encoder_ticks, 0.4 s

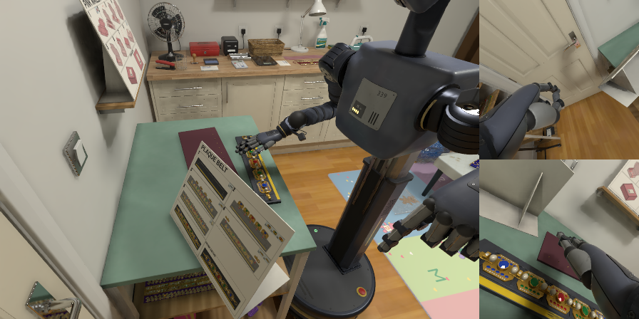R joints -41 21 -3 142 -13 -50 37, 335 -246 80, 30 2 -95, 94 -16 30, 26, tips 59 102 75, 25 138 103, 4 147 107, -18 142 100, -41 120 89. L joints 68 95 -36 127 91 -83 34, 397 384 414, 0 0 -100, -100 0 0, 0, tips 33 -78 94, 28 -110 122, 5 -40 64, -10 -38 59, -22 -37 55. Torso joints 774. Base. Camera 729 474 718, -31 -72 -62, -93 37 3
1576,2286,2010,3668,1900,1484,2474,26,59,102,75,25,138,103,4,147,107,-18,142,100,-41,120,89,2827,3133,1635,3494,3079,1099,2434,0,33,-78,94,28,-110,122,5,-40,64,-10,-38,59,-22,-37,55,774,0,0,2048

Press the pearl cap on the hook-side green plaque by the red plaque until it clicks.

1576,2286,2010,3668,1900,1484,2474,0,29,51,84,17,49,125,6,44,77,-10,41,75,-23,38,73,2827,3133,1635,3494,3079,1099,2434,0,33,-78,94,28,-109,122,6,-40,65,-10,-38,58,-22,-37,55,774,0,0,2048
